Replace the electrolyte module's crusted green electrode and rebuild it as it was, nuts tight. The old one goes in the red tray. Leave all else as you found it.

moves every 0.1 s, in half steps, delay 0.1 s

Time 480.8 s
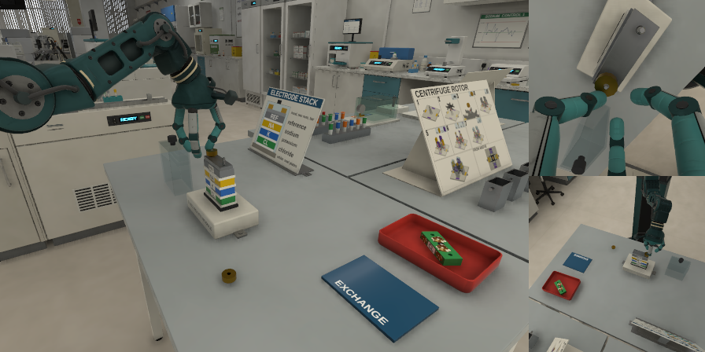C524 R458555415499600501417500444033t500478651i523513652m477513652e412515350

R545508492498476499500t500488503
R532512497498476501500t500491503
R516502504500484500500t500502500
Rt500506498
R493498504499498498500t500507498
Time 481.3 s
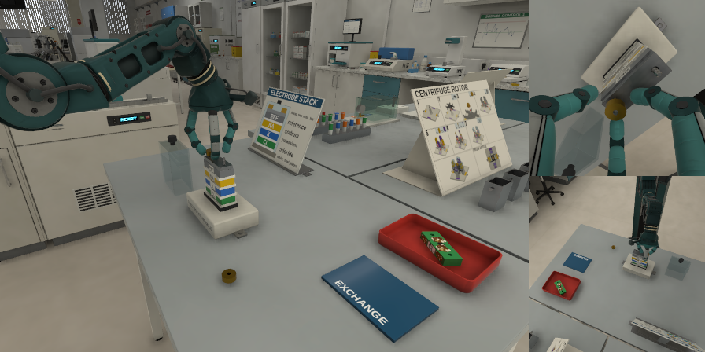C524 R467556414500600500429500430040t500468654i523513652m477513652e416514350

hold
Rt500503500i498499500m502499500
Rt500508500i493496500m507496500
R502500499501502502500t500506500i495497500m504498500
Rt500507498i492495497m508495497
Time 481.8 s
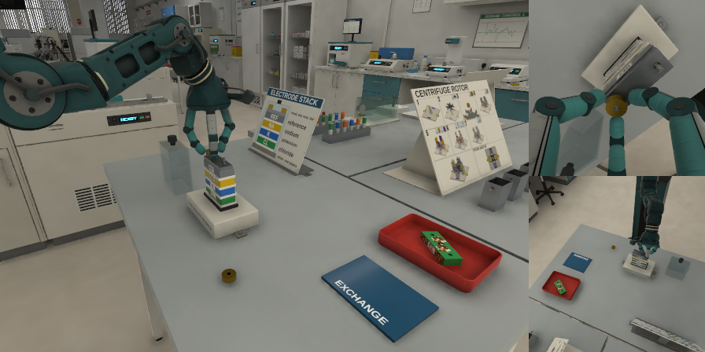C524 R466555415501600500429500429028t500478653i520511653m481511653e416514350

R498498501500504500500t500513494i484491491m517490491
Rt500517491i478488487m523487486
R500498500500508500500t500513494i484491491m517490491
R500498500500542500500m516491491
R500498500500578500500
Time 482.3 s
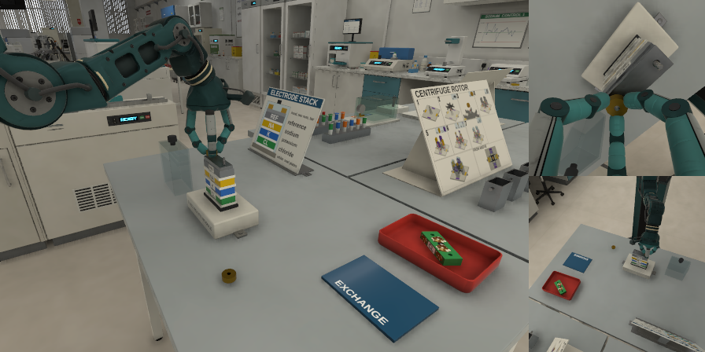C524 R465556415500600500425500434019t500482651i515509651m484509651e416514350

R500498500500598500500
R500498500498602501500
R500498500498602499500
R500498500499602498500t500513494i483490490m517490490
R500498500500600500500t500512494i484491491m516491491
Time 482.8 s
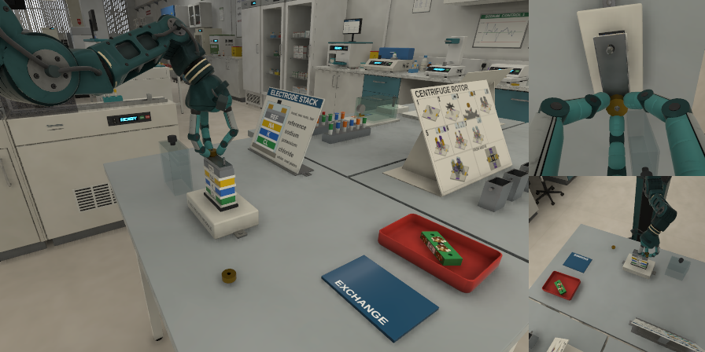C524 R465556415500600500401500516019t500482651i515509651m485509651e416508359

R500498500500600500500
R500498500498602501500
R500498500498596501500t500513494i483490490m517490490
R499496498500560500500t500512494i484490491m516491491
R499496498500524500500t500513494i483490490m517490490
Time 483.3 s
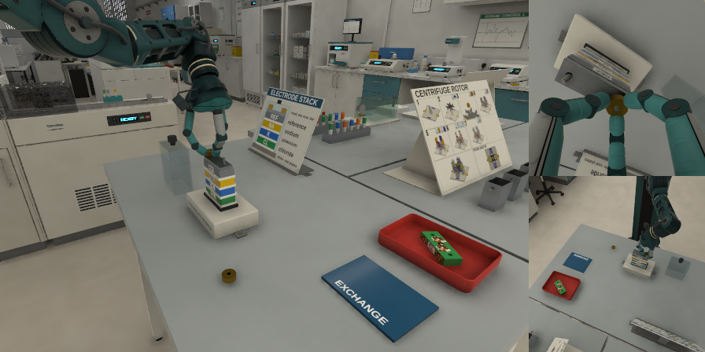C524 R465556415500600500448500585019t500482651i515509651m485509651e423494372

Rt500515493i481488488m520489488
Rt500517491i478487486m522488486
Rt500513493i482489489m518490489
R500498500500498500500t500504498i494496497m506496497
R500498500500496500500t500499500i501500500m499500500
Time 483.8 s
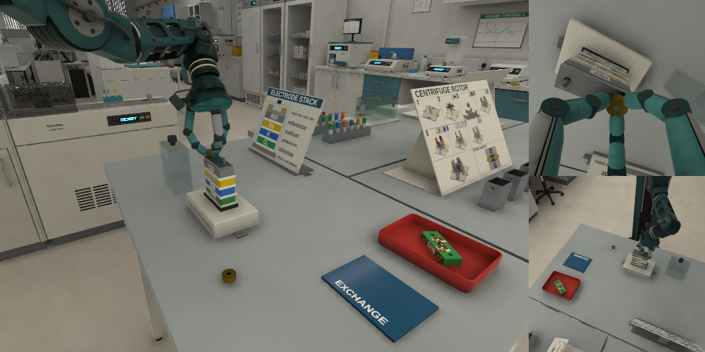C524 R465556415500600500452500587019t500482651i516509651m485509651e425491373

R499498498500496500500t500499500i501501500m499501500
R499498498500490500500t500498500i501501500m499501500
R500500500500458500500
R498500501500422500500
R498500499500404500500
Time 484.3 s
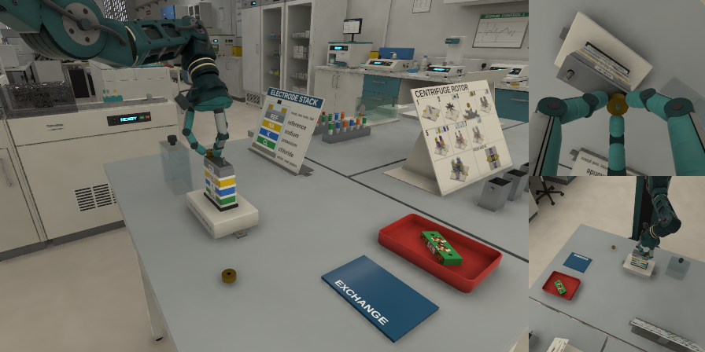C524 R465555415499600500434500575024t500479651i518510651m482510652e423494372

R499500498502400499500
R499500498502400499500
R499502498500400500500
R502500499500400500500
R502500499502398499500
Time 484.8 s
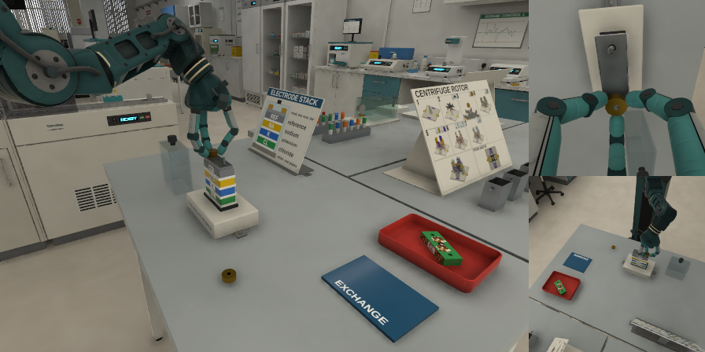C524 R465555415500600499400500494025t500479651i518510651m482510652e416508359

R499500498502398499500
R499500498502406499500
R502500499502440499500
Rt500499500i501500500m498501500
hold
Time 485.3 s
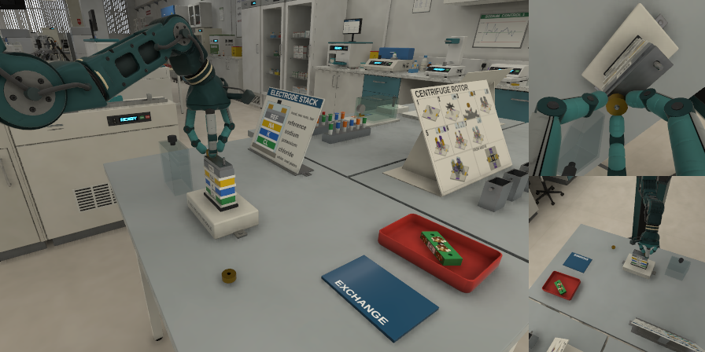C524 R465555415500600500429500429025t500479651i518510651m482510652e416514350

R500500500500500500500
Rt500499501i501501501
Rt500499501m499501501
Rt500499501i502501501
Rt500499500
Rt500505500i496498500m504498500
R500500500500502500500
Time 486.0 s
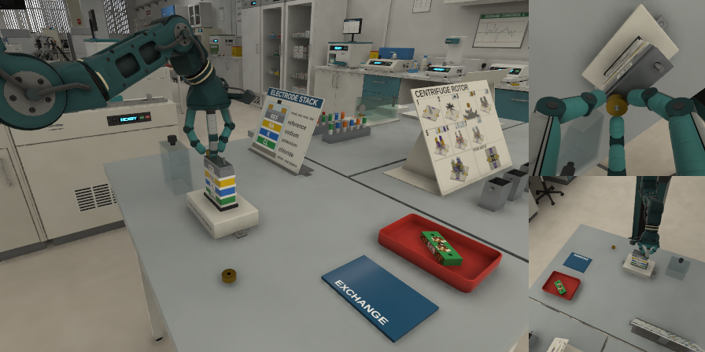C524 R465555415500600500429500429030t500477652i520512652m480512653e416514350

Rt500505500i496497500m504497500
R498500501500502500500t500502500i498499500m501500500
R500500500500502500500t500508497i490494495m510494495
R500502500500504500500t500515492i480489488m520489488
R500502500500524500500t500521488i474485482m526485482
